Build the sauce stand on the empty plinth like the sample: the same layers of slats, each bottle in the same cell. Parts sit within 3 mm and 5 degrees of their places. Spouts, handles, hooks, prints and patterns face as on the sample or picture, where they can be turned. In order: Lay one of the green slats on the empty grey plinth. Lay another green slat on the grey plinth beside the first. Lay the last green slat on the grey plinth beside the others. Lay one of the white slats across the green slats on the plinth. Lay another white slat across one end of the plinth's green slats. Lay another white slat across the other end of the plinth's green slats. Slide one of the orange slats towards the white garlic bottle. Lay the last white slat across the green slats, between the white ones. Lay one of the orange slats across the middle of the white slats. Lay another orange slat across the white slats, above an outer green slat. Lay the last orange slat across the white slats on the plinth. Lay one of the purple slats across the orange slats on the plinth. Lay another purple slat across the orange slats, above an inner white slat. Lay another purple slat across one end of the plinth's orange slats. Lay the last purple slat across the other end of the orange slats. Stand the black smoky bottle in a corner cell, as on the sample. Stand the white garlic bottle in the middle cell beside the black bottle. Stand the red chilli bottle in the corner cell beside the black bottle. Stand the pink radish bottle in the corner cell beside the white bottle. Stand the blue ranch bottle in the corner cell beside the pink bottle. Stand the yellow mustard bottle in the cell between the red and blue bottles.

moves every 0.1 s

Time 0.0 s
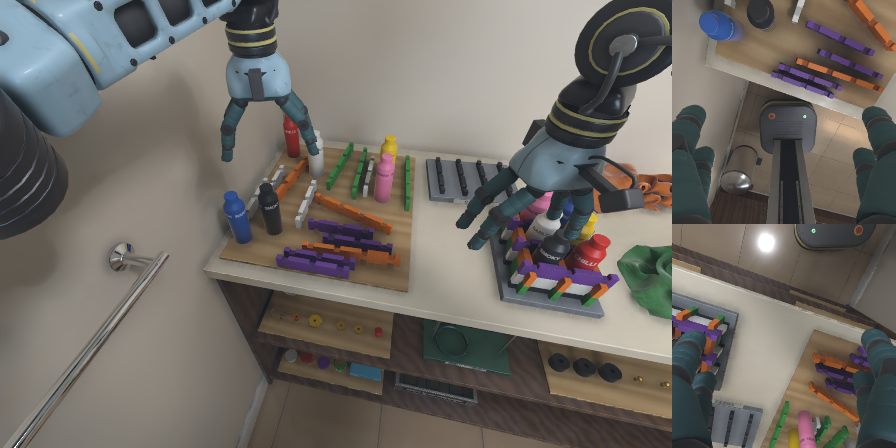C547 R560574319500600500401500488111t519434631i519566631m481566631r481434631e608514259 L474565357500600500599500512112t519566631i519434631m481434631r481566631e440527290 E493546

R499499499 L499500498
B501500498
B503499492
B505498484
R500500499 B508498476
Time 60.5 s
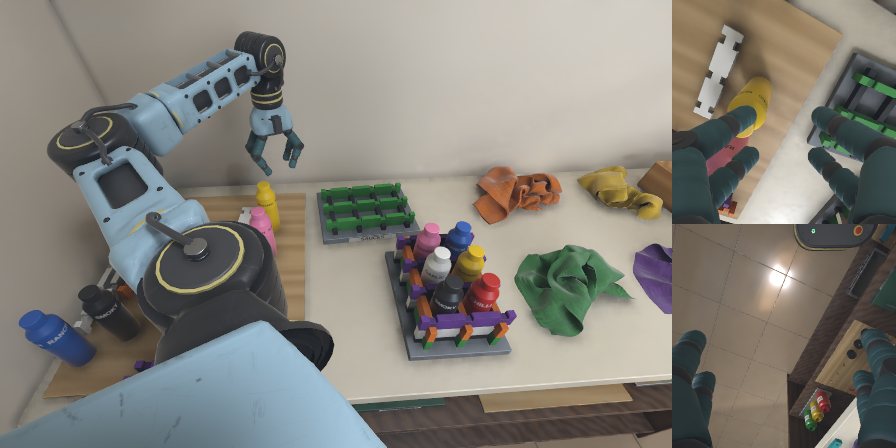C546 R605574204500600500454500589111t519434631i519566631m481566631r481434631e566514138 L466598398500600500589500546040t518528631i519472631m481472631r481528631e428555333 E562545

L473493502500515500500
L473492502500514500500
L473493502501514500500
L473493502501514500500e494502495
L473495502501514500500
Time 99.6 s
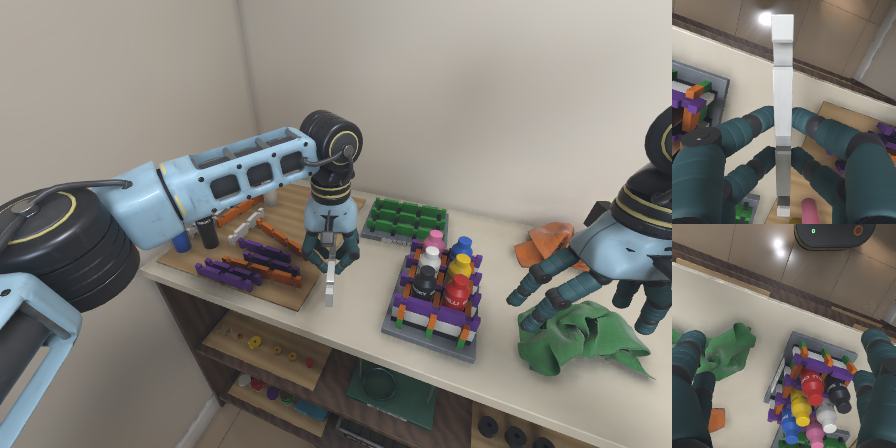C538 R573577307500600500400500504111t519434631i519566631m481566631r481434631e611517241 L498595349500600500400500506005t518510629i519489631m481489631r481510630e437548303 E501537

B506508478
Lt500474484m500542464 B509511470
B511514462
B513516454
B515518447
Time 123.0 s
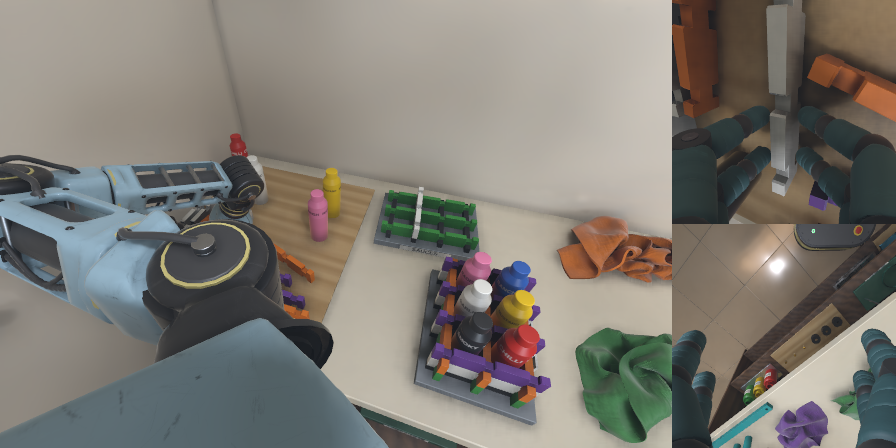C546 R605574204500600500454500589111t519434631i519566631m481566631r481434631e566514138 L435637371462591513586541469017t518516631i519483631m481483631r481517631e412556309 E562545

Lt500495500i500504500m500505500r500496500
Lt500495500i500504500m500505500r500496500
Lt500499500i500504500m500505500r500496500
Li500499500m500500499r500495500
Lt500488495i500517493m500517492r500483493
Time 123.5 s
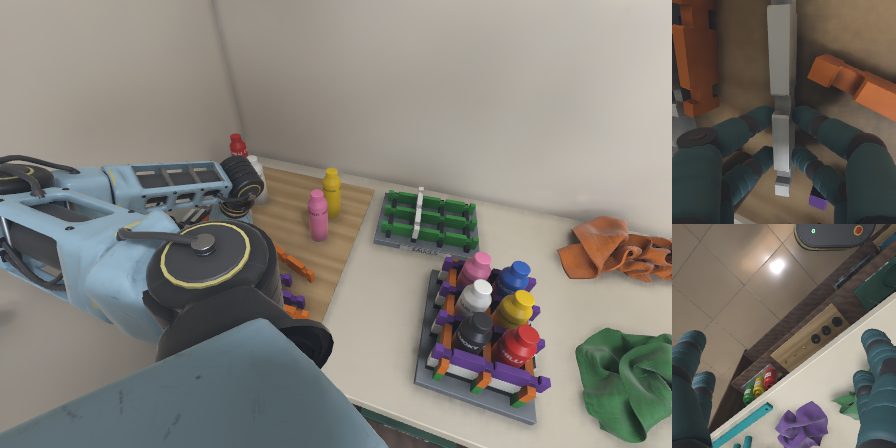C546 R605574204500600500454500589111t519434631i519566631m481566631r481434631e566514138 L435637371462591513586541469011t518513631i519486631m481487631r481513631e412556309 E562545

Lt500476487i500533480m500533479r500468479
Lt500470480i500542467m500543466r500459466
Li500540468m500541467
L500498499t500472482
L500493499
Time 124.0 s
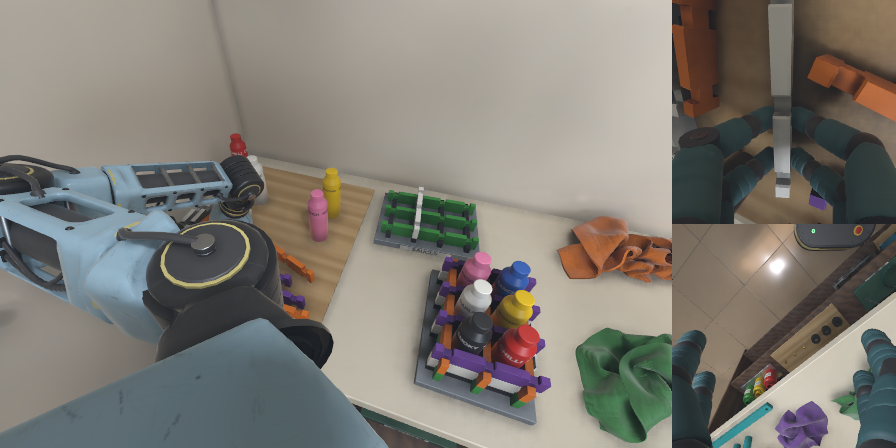C546 R605574204500600500454500589111t519434631i519566631m481566631r481434631e566514138 L435636371462591513586541469005t518510630i519489630m481489630r481510630e412556309 E562545

L500485499
L502471499500500499500e496497491
Re499499500 L505459499e496495489
L510451498500500497500e498495491
Re499498500 L517448498499500496500e499496496
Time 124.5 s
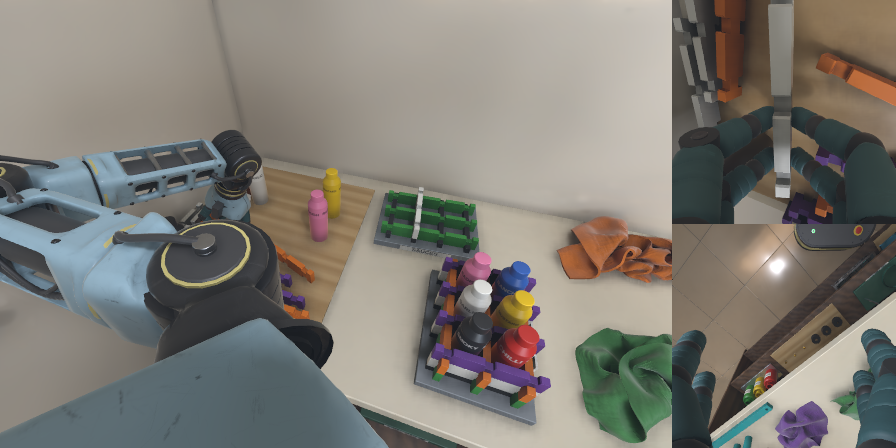C546 R605575204500600500454500589111t519434631i519566631m481566631r481434631e566514138 L438622371464592513587539469005t518510630i519489630m481489630r481510630e411554306 E562545

Re499498500 L528448497498499494500e501498504
Re498499500 L538451497497499493500e505501514
Re500503499 L548456497496499491500e509496523
L556462497496499490500e513489530
L562470498496499490500e517483535
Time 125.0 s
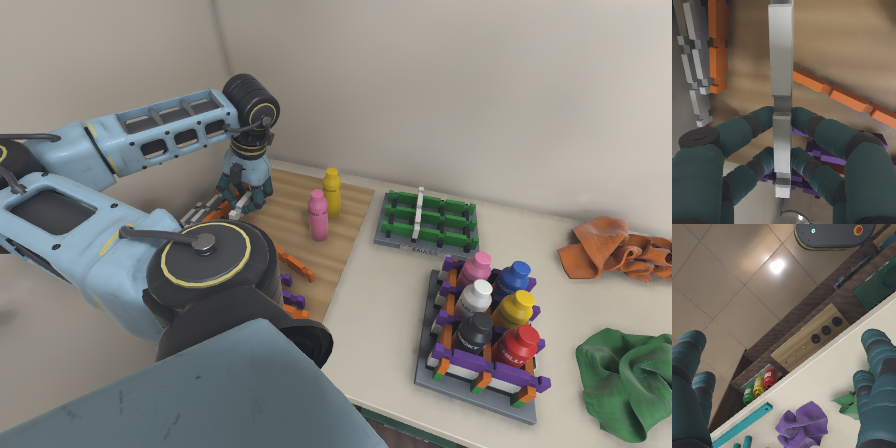C546 R605574204500600500454500589111t519434631i519566631m481566631r481434631e566514138 L456603370475596509591527469005t518510630i519489630m481489630r481510630e413552311 E562545

L566477498496499490500
L568484499497499491500
L569489500497499492500
L568494501497499493500
L566497502498499493500
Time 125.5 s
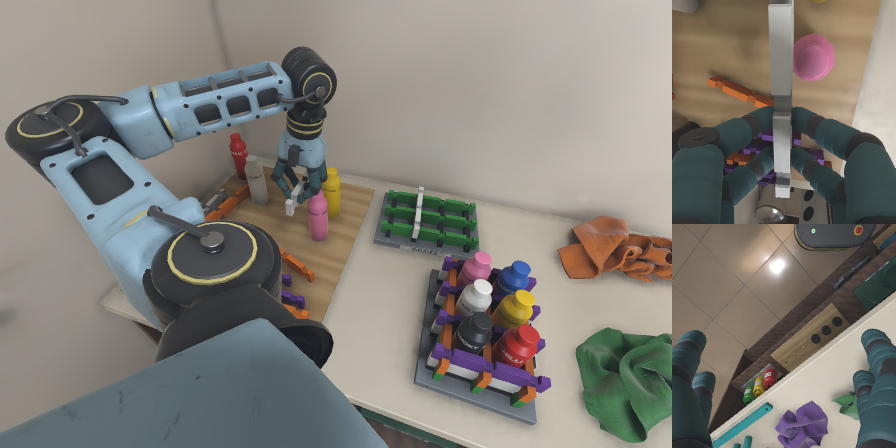C546 R605574204500600500454500589111t519434631i519566631m481566631r481434631e566514138 L485597370485599504594515469005t518510630i519489630m481489630r481510630e424550329 E562545

L563499503499499494500
L561501502499499495500
L558502502499499496500
L556503503
L555504503500500497500
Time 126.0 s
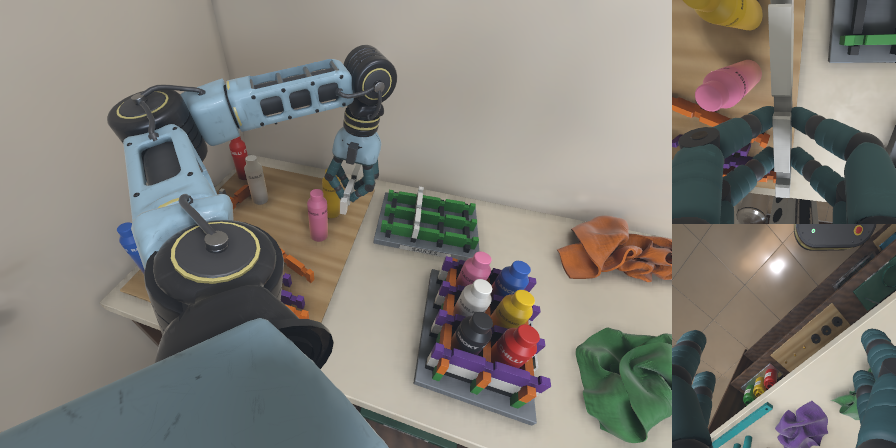C546 R604574204500600500454500589111t519434631i519566631m481566631r481434631e566514138 L510598371491600502595510470005t518510630i519489630m481489630r481510630e442552343 E562545

L554505504500500497500
L553506504500499497500
Re501500501 L553506504e547506516
L553507504
L553507504
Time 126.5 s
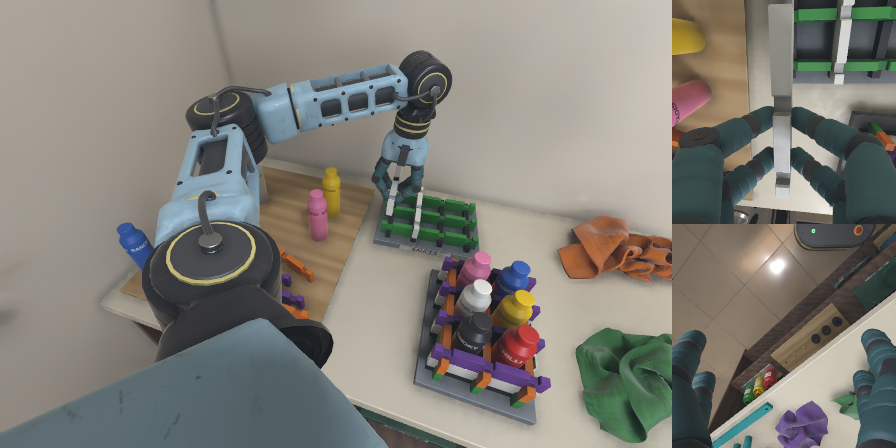C546 R604574204500600500454500589111t519434631i519566631m481566631r481434631e566514138 L533601373493600501595507471005t518510630i519489630m481489630r481510630e461556351 E562545

L552508504501499499500
L552509504
L549509503
L547510503
L543510503
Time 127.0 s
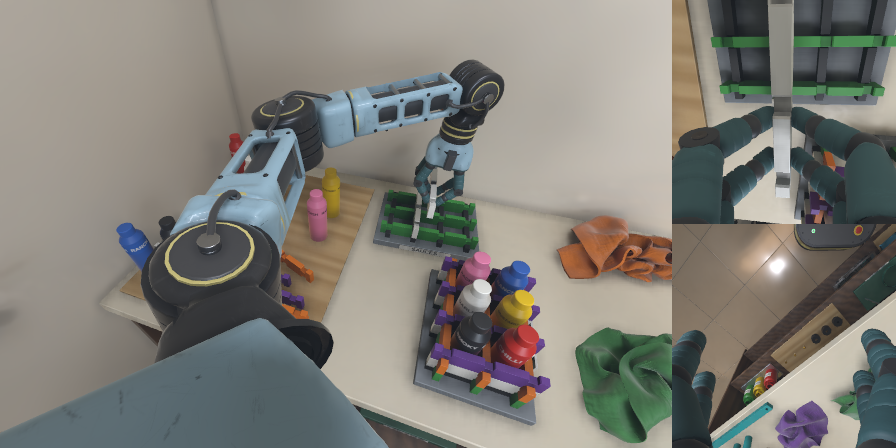C546 R604574204500600500454500589111t519434631i519566631m481566631r481434631e566514137 L554605375493600501596507472005t518510630i519489630m481489630r481510630e482558352 E562545

L541511503501499499500
L537512502t500473483i500540467m500541466r500461468
L535512502
L532513502
L529514502501500499500
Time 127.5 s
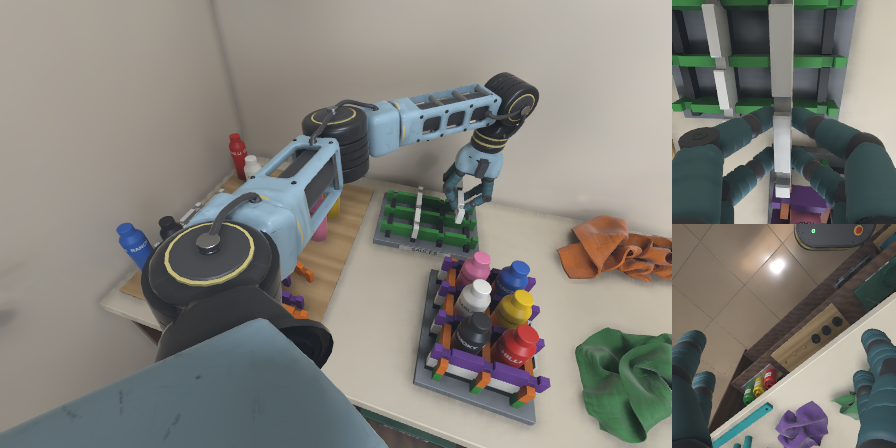C546 R604574204500600500454500589111t519434631i519566631m481566631r481434631e565514137 L569610376493600501596506473005t518510630i519489630m481489630r481510630e500559348 E562545

L527516501
L525519501
L521525501
L517530501
L510528500
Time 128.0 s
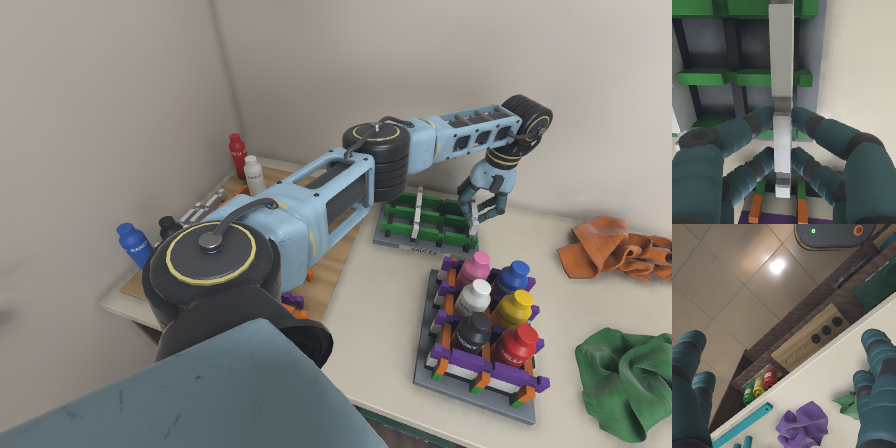C546 R604574204500600500454500589111t519434631i519566631m481566631r481434631e565514137 L579620376494600501596506473005t518510630i519489630m481489630r481510630e513562341 E562545

L504521500
L500512500
hold
hold
hold
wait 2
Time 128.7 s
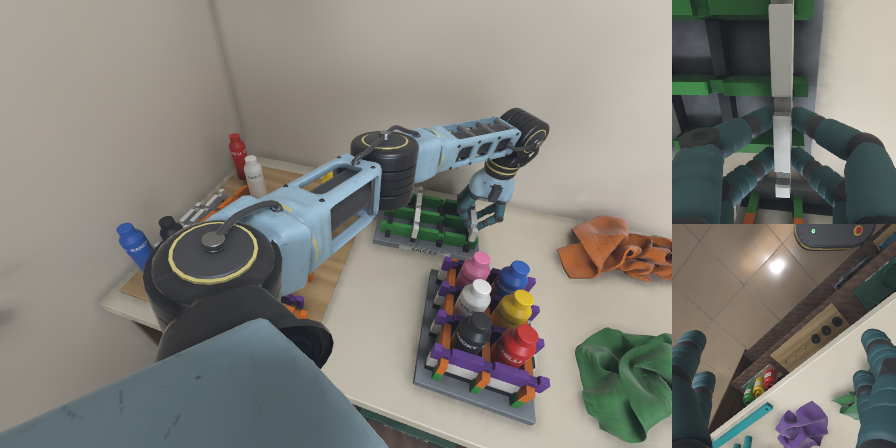C546 R604574204500600500454500589111t519434631i519566631m481566631r481434631e565514137 L580625376494600501596506473005t518510630i519489630m481489630r481510630e516564339 E562545

hold
L497499499
hold
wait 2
L499499499
hold
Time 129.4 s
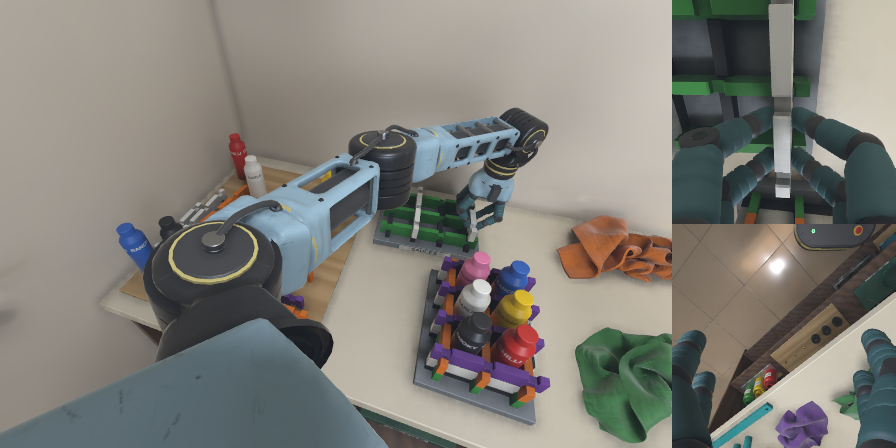C546 R604574204500600500454500589111t519434631i519566631m481566631r481434631e565514137 L580625376494600501596506473005t518510630i519489630m481489630r481510630e515564339 E562545

hold
L499501499501500501500
L499503499501500502500
L499506499501500502500
L499508499
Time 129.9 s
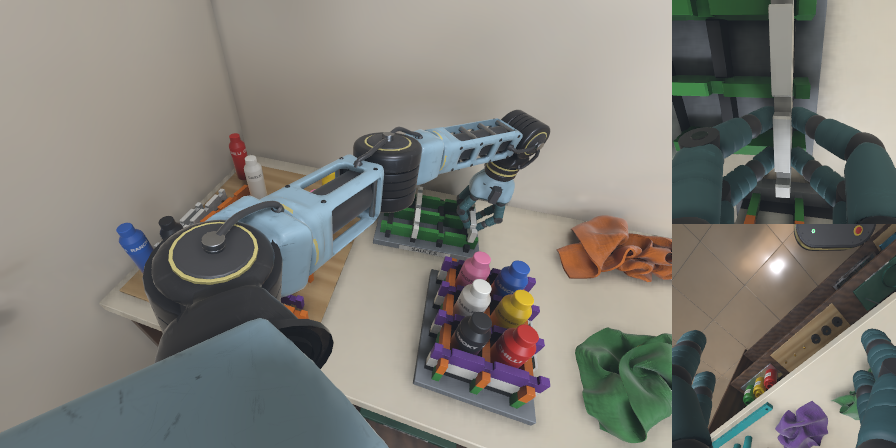C546 R604574204500600500454500589111t519434631i519566631m481566631r481434631e565514137 L580626376493600502596508473005t518510630i519489630m481489630r481510630e517564338 E562545

L499509499
L499509499
L499509500501500500500
L499508499
hold
